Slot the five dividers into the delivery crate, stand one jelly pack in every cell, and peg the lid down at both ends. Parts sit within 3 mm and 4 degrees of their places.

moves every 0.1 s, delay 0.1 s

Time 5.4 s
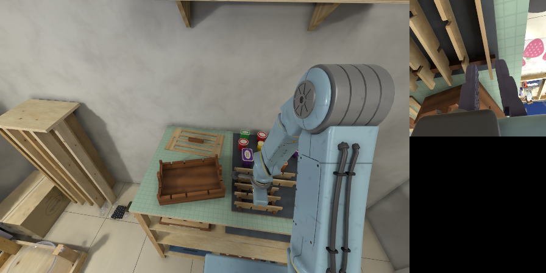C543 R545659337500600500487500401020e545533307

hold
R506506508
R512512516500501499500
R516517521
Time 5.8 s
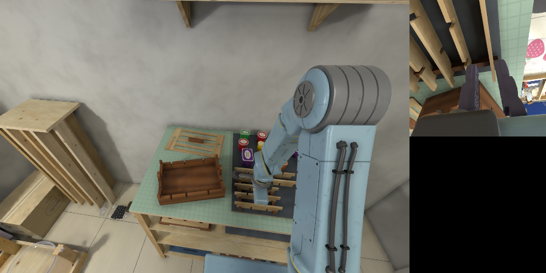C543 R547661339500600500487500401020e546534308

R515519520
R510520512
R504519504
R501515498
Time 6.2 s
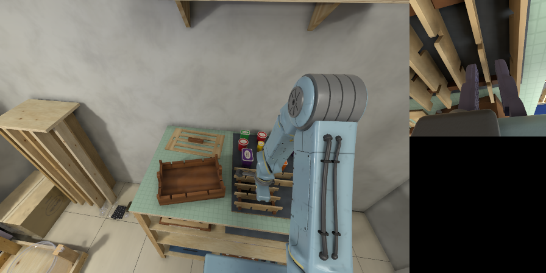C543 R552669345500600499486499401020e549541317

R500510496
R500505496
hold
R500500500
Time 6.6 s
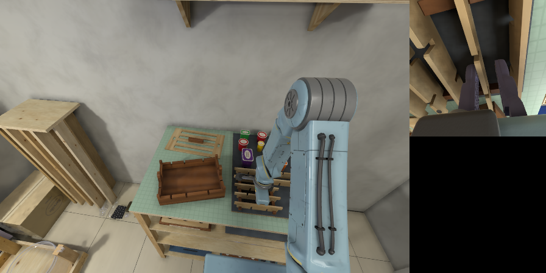C543 R552673344501600500486500401020e549544321

hold
R500500500500500500480
R500500500
hold
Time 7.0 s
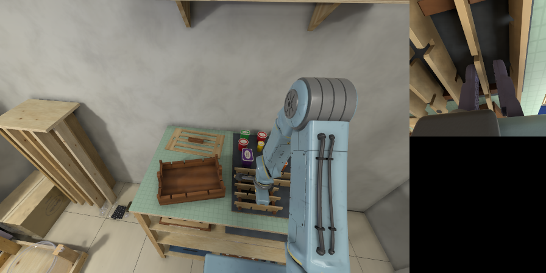C543 R552673344501600500486500401014e549544321

hold
hold
hold
R500498500
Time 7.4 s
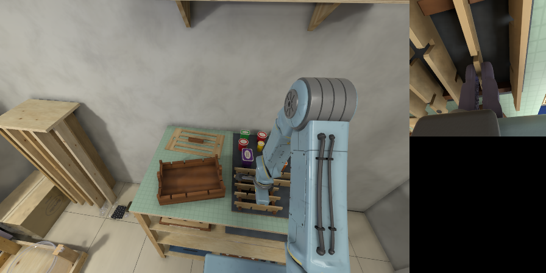C543 R552673344501600500486500401005e549544321

R500487500
R499474501500499500500
R493468503500494500500
R487471506500488500500e498482478
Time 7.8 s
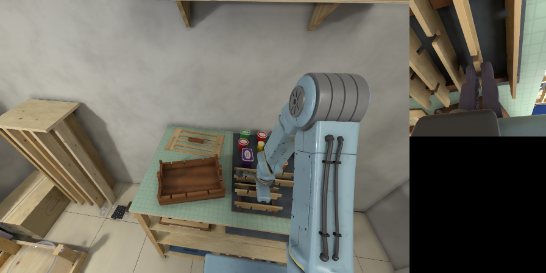C543 R552665344501600500488500401005e549540317

R482479507500484500500e499489485
R481486508499482501500e497494492
R480490509499481501500
R480492509500481501500
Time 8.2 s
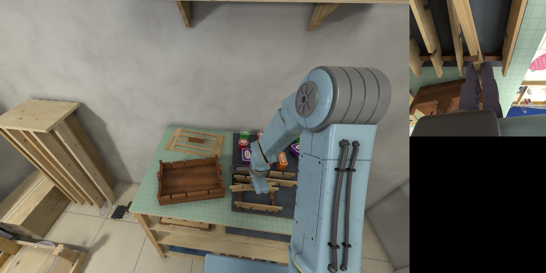C543 R544657348500600499512499401005e547535310

R480492508500481501500
R480492508499482500500
R480492508499482500500
R480492508500481501500
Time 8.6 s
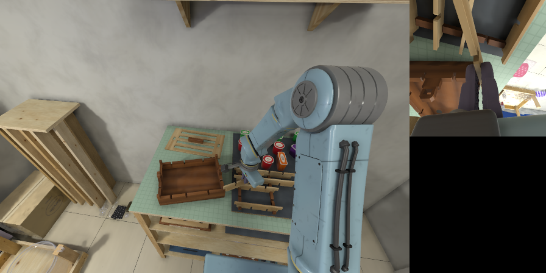C543 R534653352500600498543498410005e545534309

R481492508500481501500
R481492508500482501500
R480492509499482501500
R480492509499482500500
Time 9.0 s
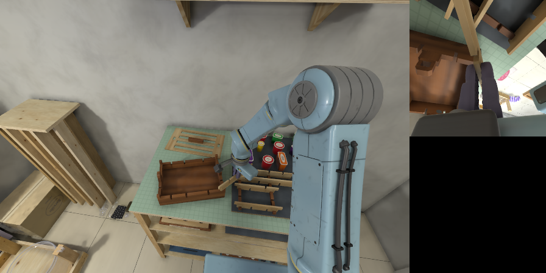C543 R527650355499600498563499423005e544534309

R480492508500481500500
R479492508500481501500
R480492508499482501500
R481493508499482500500
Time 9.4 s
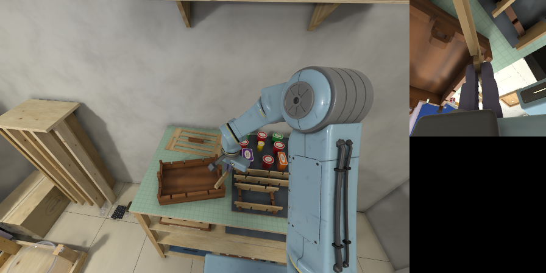C543 R518646358499600497583499444005e542535310

R480493508500481501500
R481494509500481501500
R481496509500482501500
R480497508500482500500
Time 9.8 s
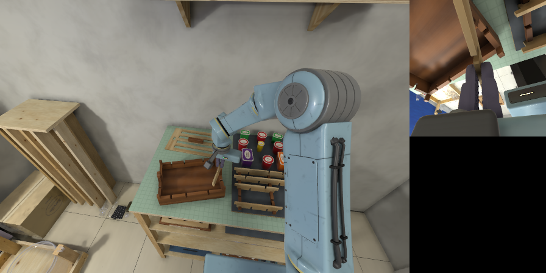C543 R510643362500600496595499469005e541537313

R480499508499481500500
R480502508499481501500
R481509508500482501500e497513515
R482515507500483501500
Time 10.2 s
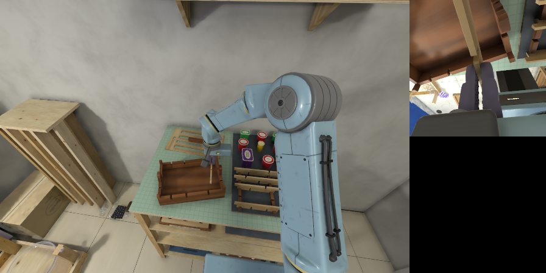C543 R501644366500600495600499496005e538541317

R486525506500487500500
R491530504500493500500
R496524501500497500500
R500514500
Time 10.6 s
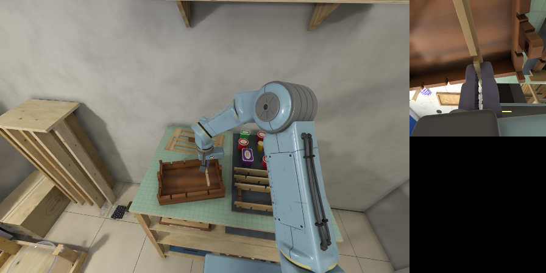C543 R496654368501600494599500513005e536549325

R501506499
R500502500
hold
hold
R500505501
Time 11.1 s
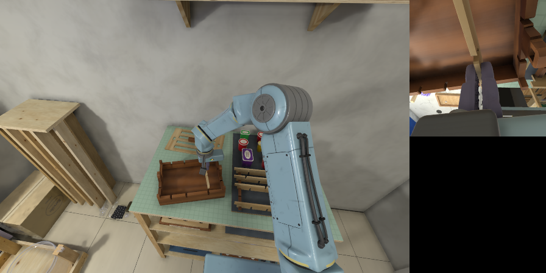C543 R496657368501600495599500513005e535551327

R501511501
R501515501
R500515501501500500500
R499512501
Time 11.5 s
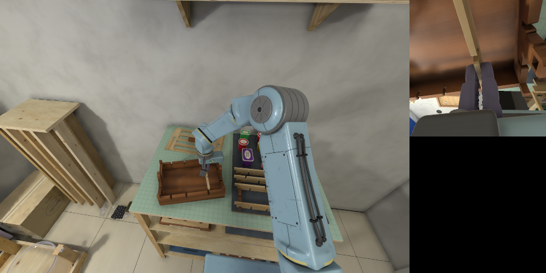C543 R496661368501600494599500513005e534553329

R500509502
R501509501502500500500
R500511500504500500500
R500512499503500500500
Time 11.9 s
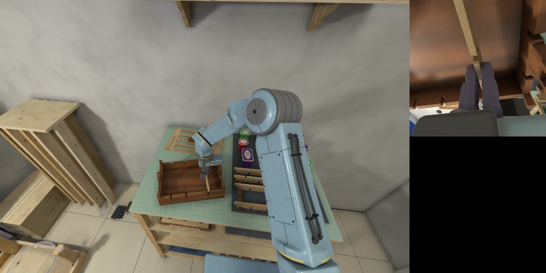C543 R496666369501600497599499513005e533555330

R500512498502500501500
R500507498
R500503499
hold
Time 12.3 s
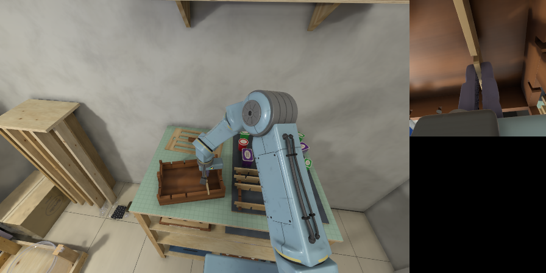C543 R496670368500600501599500513005e531556331

hold
R500501499499500500514
hold
hold
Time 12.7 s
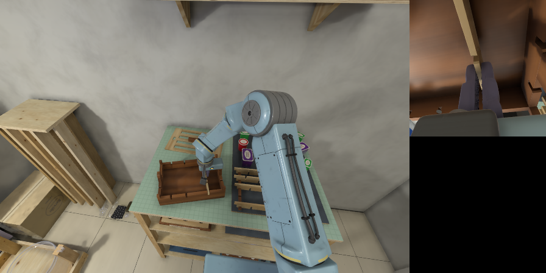C543 R496670368500600501599500513013e531556331

hold
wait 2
R500499501
R499497501
R499490500
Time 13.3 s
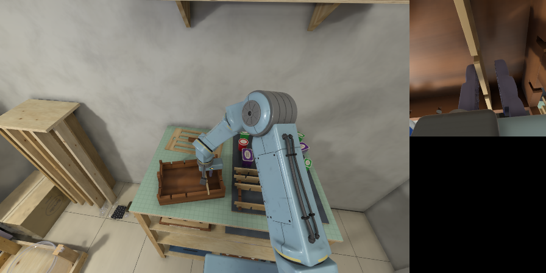C543 R496670368500600500599500513020e531556331

R499478500
R502467500500502500500
R506461500500506500500
R512466500500510500500
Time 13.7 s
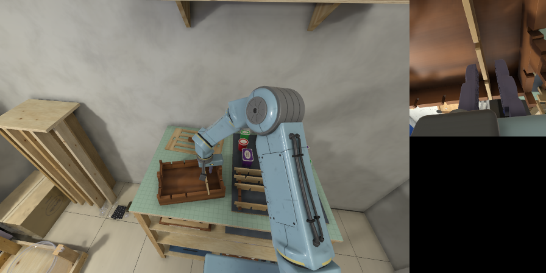C543 R496662368500600500599500512020e533551327

R518478500500514500500e513485487
R522490501500517500500e512491492
R522496500500519500500e509493494
R522498499500519500500
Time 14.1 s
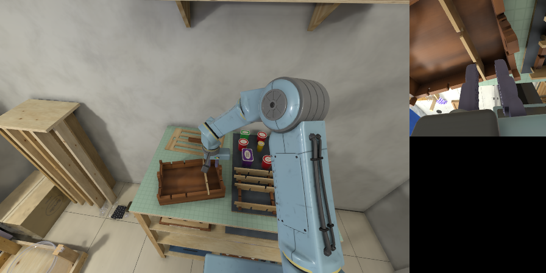C543 R503651368500600500600500492020e538544321

R522499500500518500500
R523500500500518499500
R522502500500518500500
R522502501500518500500
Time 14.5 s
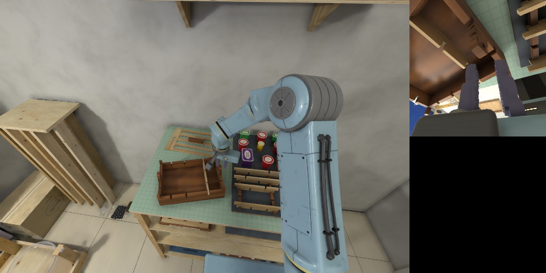C543 R513651368501600500594500465020e540542319

R524502500499519500500
R523502500500519500500
R523502500500518500500
R522502500500518500500
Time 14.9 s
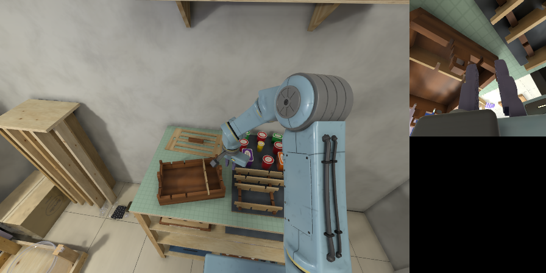C543 R523652368500600500580500440020e543541317

R522503500500518500500
R522503500500518500500
R522502500500519500500
R522502500500518500500
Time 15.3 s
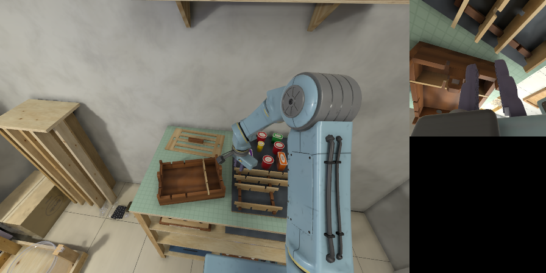C543 R532653368500600500561500421020e546540317

R522502500500518500500
R523502500500518500500
R523502500500518500500
R523503500500519500500
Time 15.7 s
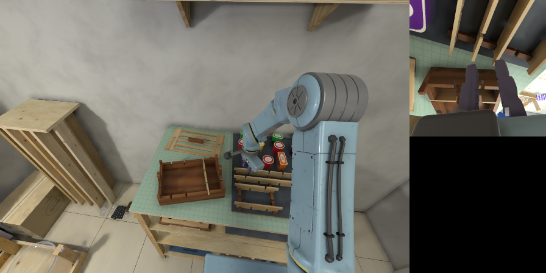C543 R542654368500600500537500407020e548540317

R522503500499518500500e509502501
R522503500500518500500e510502501
R523502500500519500500
R521504499500517500500
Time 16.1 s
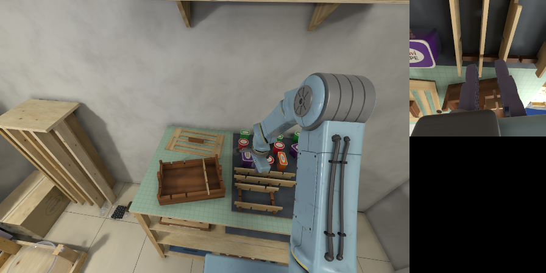C543 R552655368500600500510500400020e552541317

R518507500500514500500
R512509500500510500500
R505509500500505500500
R502507500
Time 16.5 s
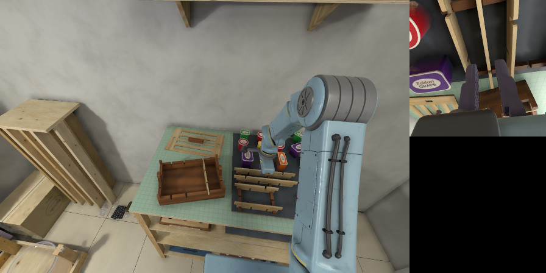C543 R559658368500600500488500401020e554542319

hold
hold
hold
R506506508
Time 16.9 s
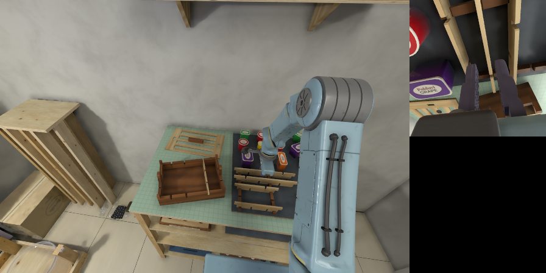C543 R560659368500600500487500401020e555543320

R513512516500500499500
R517517520500501499500
R516518519
R512520512
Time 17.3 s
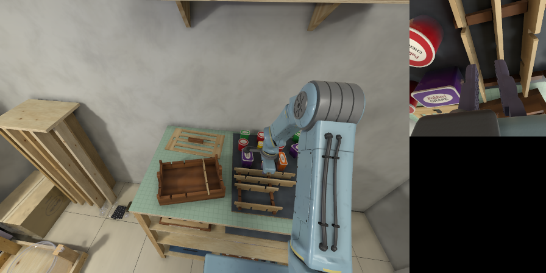C543 R564664373501600500486500401020e557548324

R505520504
R500515498
R499510495
R500506496
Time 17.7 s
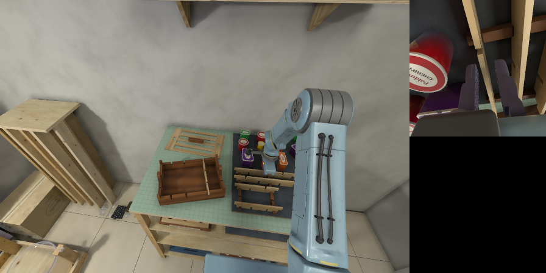C543 R567671376501600500486500401020e559555330

hold
R500500500
hold
R500500500500500500480
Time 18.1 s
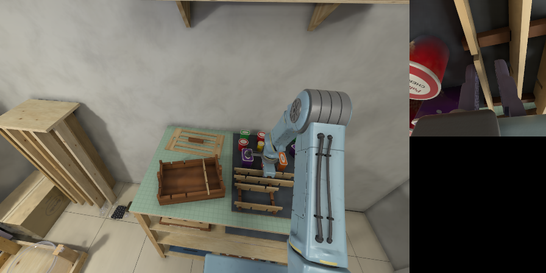C543 R567673375501600500486500401020e559555330

R500500500
hold
hold
hold
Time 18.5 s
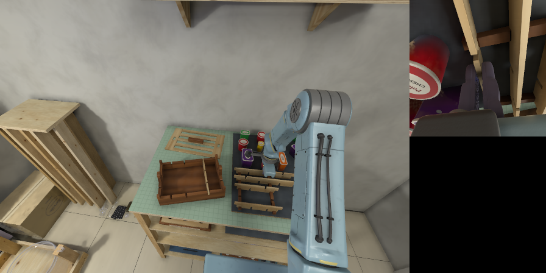C543 R567673375501600500486500401005e559555330

hold
R500498500
R500486500
R499473500500499500500
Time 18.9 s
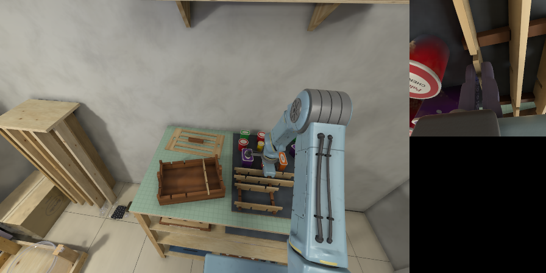C543 R567672375501600500486500401005e559555330

R495466500500495500500
R490467500500490500500
R486476500500485500500
R484485499499482500500
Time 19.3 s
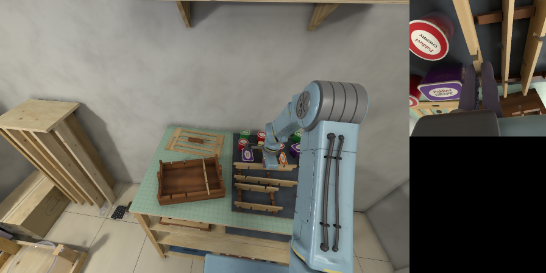C543 R564658375501600501497501400005e557547323

R483491499499481500500e501495494
R483493499500481500500e501496495
R483494499500482500500
R483495500500482500500
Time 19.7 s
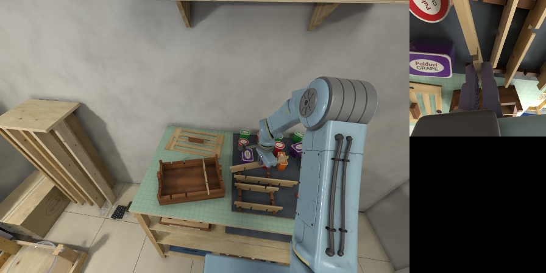C543 R557654375501600500525500403005e557544320

R483496500500481501500
R483496499500481501500
R483496499500481500500
R483496499500482500500
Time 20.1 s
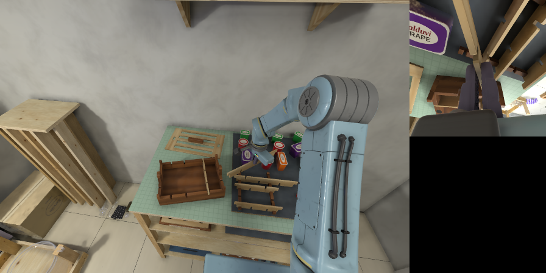C543 R550652374500600500551500414005e555543319

R483496499500482500500
R483496499500481500500
R483496499500481500500
R483496499500481500500
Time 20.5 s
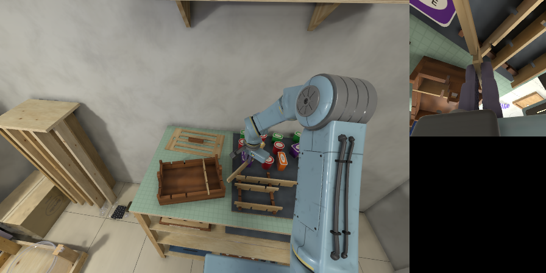C543 R543651374500600500573500432005e554542318

R483496499500481500500
R482496499500482500500
R483496500500482500500
R483496500500481500500
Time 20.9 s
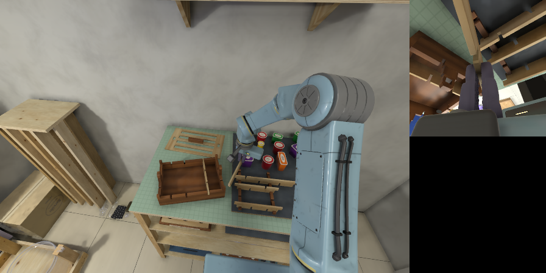C543 R535649374501600500589500455005e552542318

R484497499500481500500
R483496499500481501500
R483496499500481501500
R483496499500482500500
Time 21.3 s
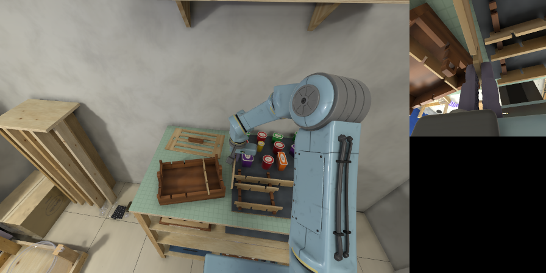C543 R528647373500600500598500482005e551542318

R482497499500482500500
R482497499500481500500
R483496499500481500500
R483496499500482500500e500502503
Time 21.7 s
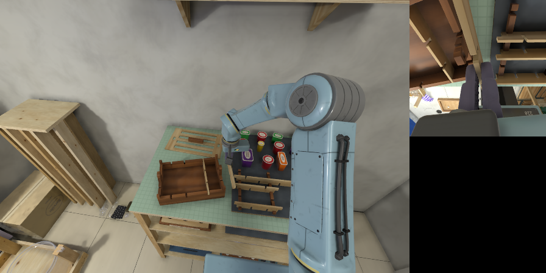C543 R520646373500600500599500511005e550542319

R483496499500482500500
R484496499500481500500
R483496499500481500500
R483496499500481500500
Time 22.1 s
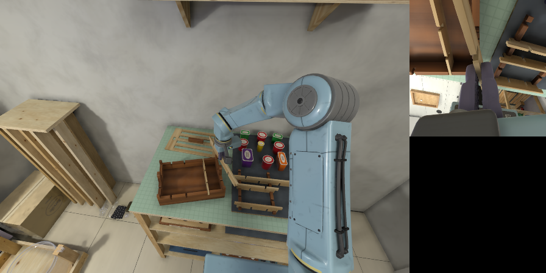C543 R513644373500600500593500538005e549543320

R483497499500482500500
R483496499500482500500
R483496499500481500500
R483497499500481501500
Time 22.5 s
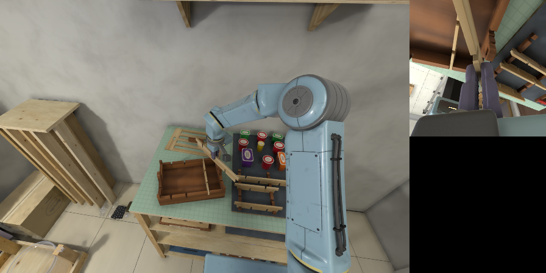C543 R506643372501600500578500562005e547544321

R483497499500481501500
R483496499500482500500
R483496499500482500500
R483498499500481500500
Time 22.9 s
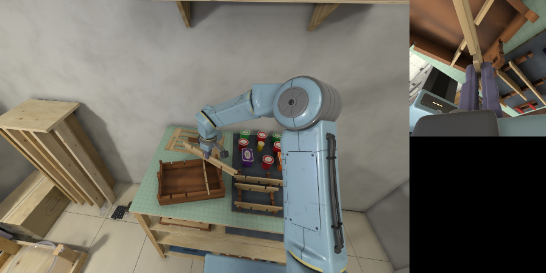C543 R498641372500600500558500582005e545546323

R483499499500481500500
R483499499500481500500
R483500499500482500500
R483502499501482500500
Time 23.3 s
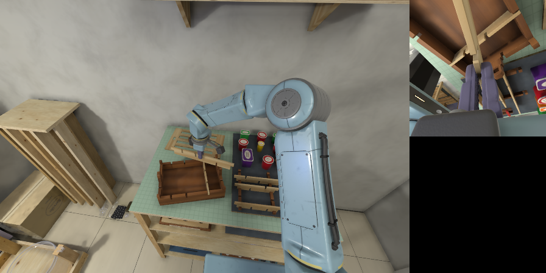C543 R491641372501600500532500595005e542548325

R482504498500481500500
R483506499500481500500e496511509
R483512499500481501500
R484518499500482501500
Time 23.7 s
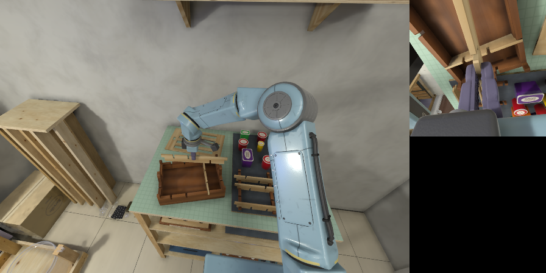C543 R483643371501600500505500600005e539551328

R488526499500487500500
R493531499500493500500
R497526499500496500500
R499515499
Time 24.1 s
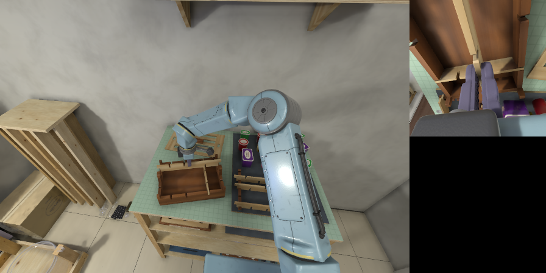C543 R479654371500600499487501599005e536558333

R501506500
hold
R500500500
hold
R500500500
R500505501
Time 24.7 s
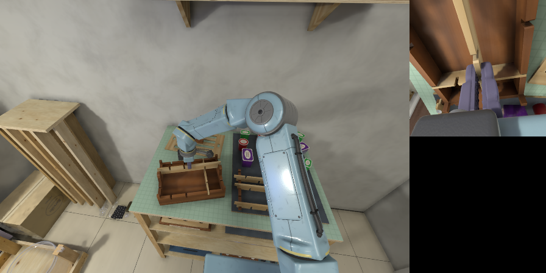C543 R479657371500600500486500599005e535560335

R501511502500501500500
R500515501
R500516500
R500516499
